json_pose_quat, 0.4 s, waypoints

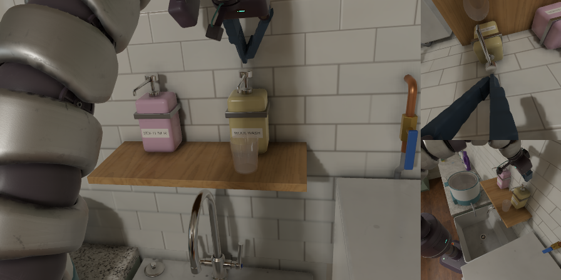R 640 433 242, 49 41 -77, -65 76 -1, 0. Camera 139 -251 406, 44 80 -40, 85 -52 -10
{"arm": {"position": [0.640, 0.433, 0.242], "rotation": [0.320, -0.326, 0.882, 0.116], "gripper": 0.000}}

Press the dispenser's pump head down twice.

{"arm": {"position": [0.640, 0.432, 0.240], "rotation": [0.320, -0.326, 0.882, 0.115]}}
